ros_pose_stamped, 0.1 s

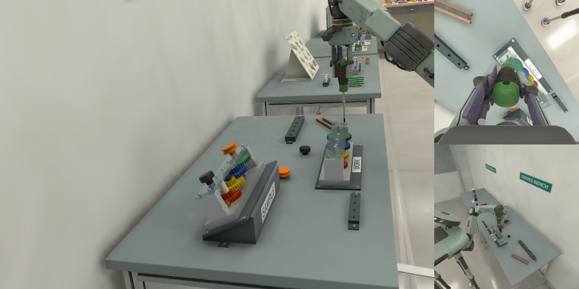R 556 -155 272, 0 1 -100, -54 84 0, 33. Base. Camera 915 1337 568, 5 -95 -32, -99 -2 -11
pose: {position: {x: 0.5558, y: -0.1553, z: 0.2723}, orientation: {x: -0.284, y: 0.959, z: 0.003, w: 0.002}}
gripper: {position: 0.0327}
base: {forward: 0.0000, left: 0.0000, turn_left: 0.000}

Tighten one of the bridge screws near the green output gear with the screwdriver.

pose: {position: {x: 0.5546, y: -0.1547, z: 0.2696}, orientation: {x: -0.192, y: 0.981, z: 0.002, w: 0.002}}
gripper: {position: 0.0003}
